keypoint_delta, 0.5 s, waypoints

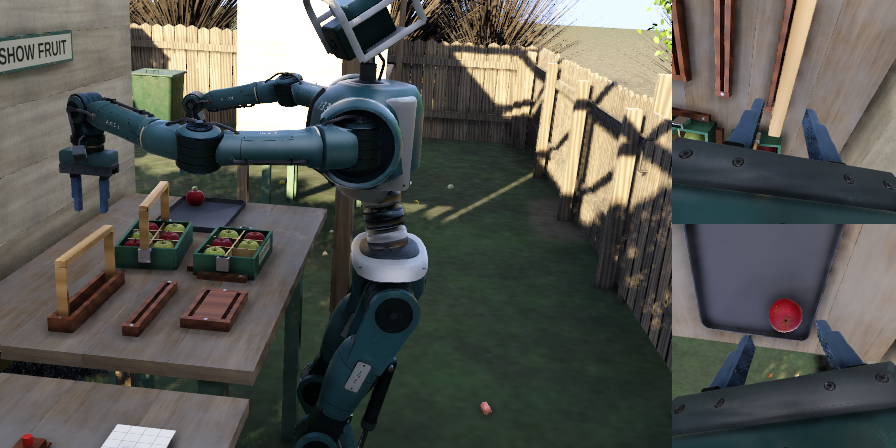R -408 558 2225, -1 100 5, -96 1 -28, 72. L -497 469 1503, 0 100 0, -99 0 12, 46. Base. Camera 685, 2 31 95, 100 -5 0

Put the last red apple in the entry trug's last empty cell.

R495515516499500503499500503 L500500500 B500500500
